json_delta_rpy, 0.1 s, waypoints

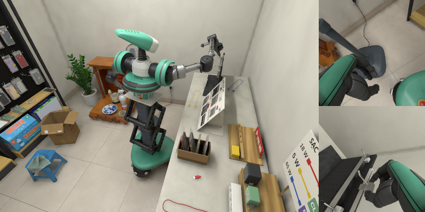R 651 -422 1199, 11 -50 -86, 97 24 -1, 9, tips 15 30 124, 15 64 125, 7 45 63, -10 43 56, -22 42 51. L 225 275 557, -24 -23 -94, -94 -18 28, 17, tips 15 -31 124, 24 -62 125, 6 -62 125, -10 -40 66, -21 -39 60. Base. Camera -917 -759 1828, 64 43 -63, 53 -85 -5

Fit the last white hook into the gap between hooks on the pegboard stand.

{"right": {"position": {"x": 41.8, "y": -1.8, "z": -42.2}, "rotation": {"roll": -0.1, "pitch": -0.3, "yaw": -0.3}, "grip": 0.00, "thumb": {"thumb_x": 1.7, "thumb_y": 11.0, "thumb_z": -2.9}, "index": {"index_x": 1.4, "index_y": -10.7, "index_z": -3.0}, "middle": {"middle_x": -0.8, "middle_y": 0.1, "middle_z": 0.4}, "ring": {"ring_x": -0.2, "ring_y": -0.7, "ring_z": -0.6}, "little": {"little_x": 0.5, "little_y": -0.8, "little_z": 0.4}}, "left": {"position": {"x": 0.2, "y": -0.6, "z": 0.4}, "rotation": {"roll": -0.2, "pitch": -0.2, "yaw": 0.2}, "grip": 0.18, "thumb": {"thumb_x": -0.8, "thumb_y": 0.7, "thumb_z": -1.0}, "middle": {"middle_x": -0.1, "middle_y": 0.7, "middle_z": -0.2}, "ring": {"ring_x": -0.1, "ring_y": -0.2, "ring_z": -1.1}, "little": {"little_x": 0.3, "little_y": 0.1, "little_z": 0.0}}, "base": {"forward": -0.1, "left": 0.1, "turn_left": 0.0}}
